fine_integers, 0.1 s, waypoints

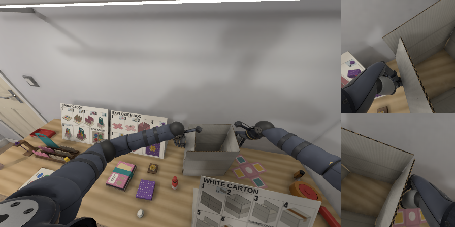R 630 -224 980, -31 22 -93, 95 7 -30, 0, tips 14 50 121, 22 47 124, 6 52 125, -13 51 121, -28 53 110. L 551 59 980, -17 -22 -96, -95 -23 22, 0, tips 12 -51 121, 21 -44 123, 4 -53 126, -12 -51 122, -28 -53 109. Base. Camera 134 23 1565, 75 21 -63, 27 -96 0
63023,-22426,97992,-19167,-19809,845,0,1387,5046,12100,2153,4714,12435,642,5178,12536,-1260,5089,12141,-2802,5282,10959,55051,5934,97956,22620,-17518,-68,0,1244,-5135,12061,2056,-4440,12292,393,-5281,12585,-1229,-5104,12167,-2756,-5297,10926,0,0,0

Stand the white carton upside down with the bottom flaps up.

63366,-22032,97463,-19140,-19833,769,0,1968,7646,10497,1862,3110,11526,511,4055,12007,-1258,5151,12134,-2795,5279,10960,55450,5709,97594,22584,-17544,30,0,1891,-7611,10554,1915,-3125,11589,504,-4107,11998,-1227,-5186,12169,-2750,-5388,10920,-7,0,5
